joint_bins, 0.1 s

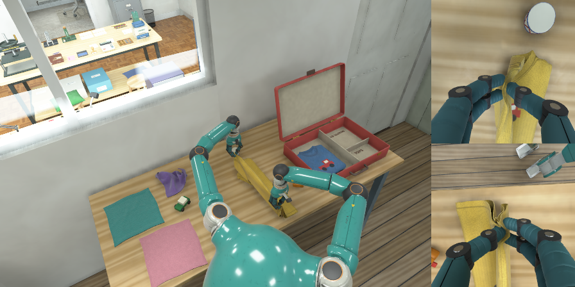R joints 126 28 -79 99 -78 86 128, 386 93 123, 1 -1 -100, -87 49 -1, 0, tips 0 -5 145, 12 7 147, -12 7 146. L joints 110 78 -85 62 -77 89 -21, 594 464 118, -1 1 -100, 88 -48 -1, 0, tips 0 12 145, 12 -5 147, -12 -6 147. Torso joints 396. Base. Camera -453 -215 1334, 59 45 -67, 54 -83 -9

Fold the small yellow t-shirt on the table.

127 126 127 129 126 126 131 0 128 128 128 128 128 128 128 128 128 125 131 128 132 128 125 129 0 128 128 128 128 128 128 128 128 128 128 128 128 128
